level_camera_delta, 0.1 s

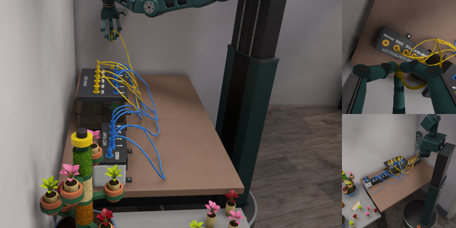R -250 524 1819, 14 96 -24, 14 -26 -96, 7, tips 0 -12 150, 9 5 149, -12 7 151. Base. Camera 1529, 4 45 89, 100 -8 0

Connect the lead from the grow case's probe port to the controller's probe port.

R500526500500500500511t500525482i476484482m529478474 B500500500
